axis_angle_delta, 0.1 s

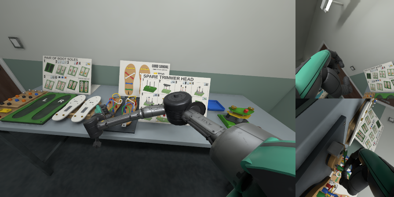R 631 -65 62, 54 -77 -34, 78 61 -13, 0, tips 18 38 107, 19 52 108, 6 45 63, -10 43 55, -23 42 51. L 479 233 598, 76 0 -65, -65 0 -76, 15, tips 17 -26 106, 17 -68 108, 7 -43 74, -10 -40 66, -21 -39 59. Base. Head -27 28. Camera 135 -41 472, 73 -40 -55, -44 -89 5

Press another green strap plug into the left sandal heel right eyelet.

right position: -0.3 0.1 -0.2; rotation: 0.40 0.92 0.07 0.1; thumb: 0.1 1.0 -0.6; index: 0.2 -1.0 -0.6; middle: 0.0 0.0 0.0; ring: 0.0 0.0 0.1; little: 0.0 0.0 0.0
left position: 0.0 0.0 0.0; gripper: 1.5; thumb: 0.0 0.0 0.0; index: 0.0 0.0 0.0; middle: 0.0 0.0 0.0; ring: 0.0 0.0 0.0; little: 0.1 0.0 0.0
base: 0.0 0.0 0.0
